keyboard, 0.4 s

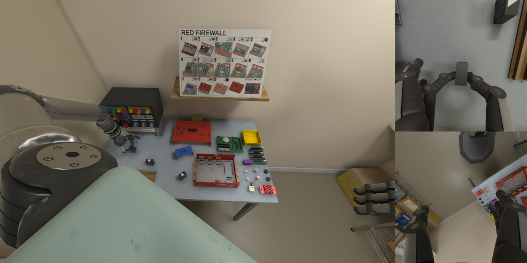R 410 326 45, 0 100 0, -83 0 56, 126, tips 0 -75 145, 23 74 147, 0 74 147, -23 74 147. L -409 745 494, 19 98 2, -9 4 -100, 15, tips 0 17 145, 23 -78 145, 0 -15 146, -23 -78 145. Base. Camera 1655, 0 76 64, 100 0 0

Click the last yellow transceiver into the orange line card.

L> d6 r1 w3 i2 e2 j16 x14
